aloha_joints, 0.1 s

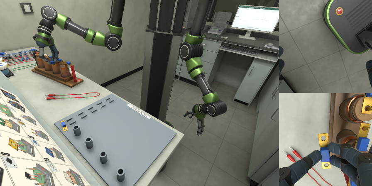R joints 57 4 114 32 -93 132, 361 -541 1005, -1 0 -100, -100 0 1, 9, tips 0 -14 145, 12 12 147, -12 12 146. L joints 46 -12 69 -1 -106 0, 167 315 674, -11 -10 -99, -69 -71 15, 126, tips 0 75 145, 12 -74 147, -12 -74 147. Torso joints 733. Base. Camera 915 192 1337, -79 -26 -56, -35 93 6
[0.807, -0.202, 1.207, -0.018, -1.850, -0.007, 1.00, 0.000, 0.075, 0.145, 0.012, -0.074, 0.147, -0.012, -0.074, 0.147, 0.989, 0.066, 1.992, 0.566, -1.623, 2.307, 0.07, 0.000, -0.014, 0.145, 0.012, 0.012, 0.147, -0.012, 0.012, 0.146, 0.733, 0.000, 0.000, 0.000]

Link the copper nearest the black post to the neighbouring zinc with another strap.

[0.806, -0.202, 1.207, -0.018, -1.850, -0.007, 1.00, 0.000, 0.075, 0.145, 0.012, -0.074, 0.147, -0.012, -0.074, 0.147, 1.127, 0.171, 1.905, 0.592, -1.678, 2.253, 0.00, 0.000, -0.005, 0.142, 0.012, 0.005, 0.144, -0.012, 0.006, 0.144, 0.733, 0.000, 0.000, 0.000]
